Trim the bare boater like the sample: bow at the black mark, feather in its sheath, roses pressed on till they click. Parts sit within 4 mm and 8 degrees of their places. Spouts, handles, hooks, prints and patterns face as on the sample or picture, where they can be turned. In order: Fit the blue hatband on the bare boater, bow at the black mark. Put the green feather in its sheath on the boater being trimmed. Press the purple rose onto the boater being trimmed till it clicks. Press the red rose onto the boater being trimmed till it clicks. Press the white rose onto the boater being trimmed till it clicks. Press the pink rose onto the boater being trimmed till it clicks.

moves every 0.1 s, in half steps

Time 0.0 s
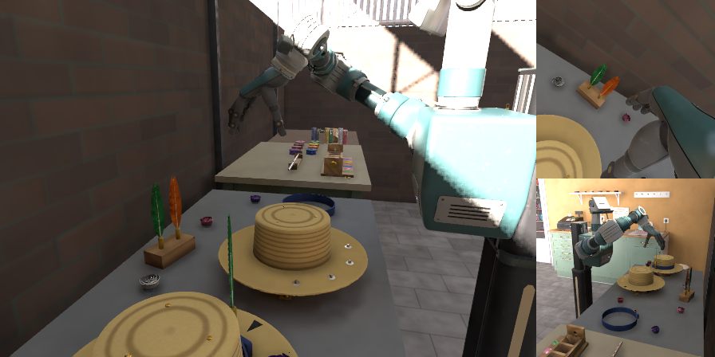C516 R495526439501600500405501532096t515488623i521606624m504606625r487607622l472604602e549493507

R502500496
Rm500498500
Ri498500500m500481499r500489501l500498501
R500498498i496500500m500456485r500458494l502476507
Ri495500500m502446462r502437467l506446496
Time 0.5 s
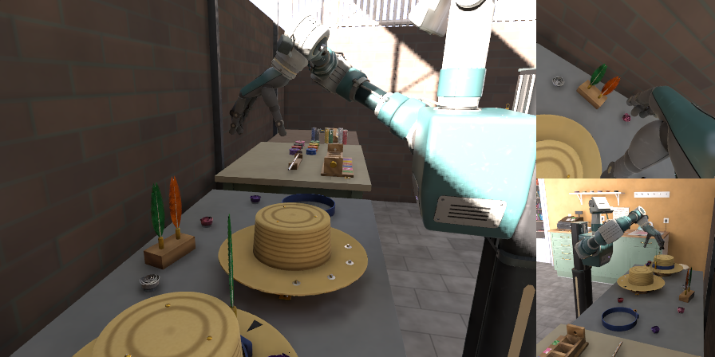C516 R495527439501600500405501532091t515488623i519605624m504582622r487589622l472597606e549493507

Rm502460457r503451448l507440468
Ri498500500m502484470l505463455
Rl501490466
Rm500499494l500500486
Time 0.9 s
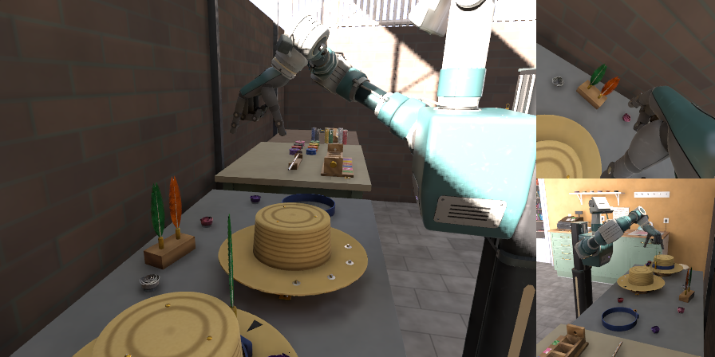C516 R495526439501600500405501532072t515488623i515605624m506544579r490540571l479538566e549493507

Rm500500496r500500498l500502495
R504504499500506500500m500500497r500501496l500501497
R508508501500514500500
R510512503500518500500r500500498
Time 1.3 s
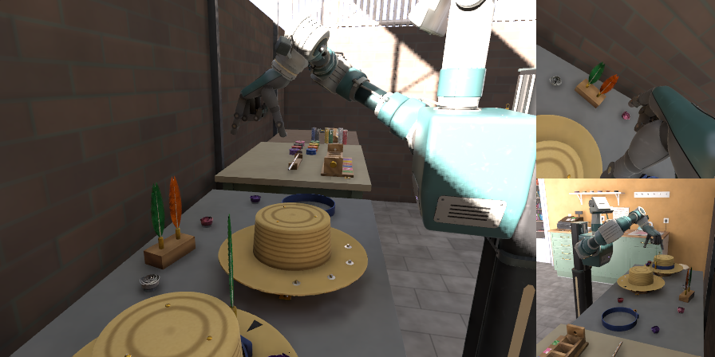C516 R496527440501600500407501537072t515488623i515606624m506544575r490540567l478539560e549493506

R510512503500520500500r500500499e504488497
R509514505500524500500e511478495
R513516506500528500500e515468492
R515520508498532500500e516464488
